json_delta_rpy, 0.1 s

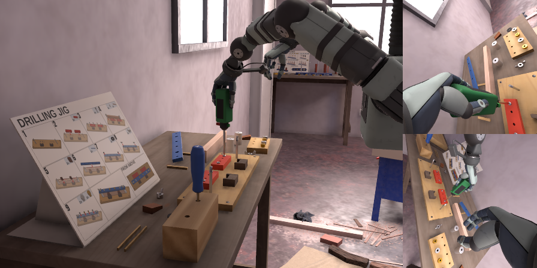R 409 -321 286, -1 0 -100, 87 50 -1, 22, tips 13 22 105, 20 57 106, 6 56 106, -8 34 55. L 544 -129 210, 7 9 -99, -64 77 2, 33, tips 25 -17 104, 13 -64 106, 2 -60 106, -11 -54 102. Base. Camera 251 1181 432, 26 -94 -23, -96 -27 0

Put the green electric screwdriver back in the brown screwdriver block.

{"right": {"position": {"x": -1.3, "y": 0.2, "z": 0.5}}, "left": {"position": {"x": -1.2, "y": 0.2, "z": 0.6}, "grip": 0.22}}
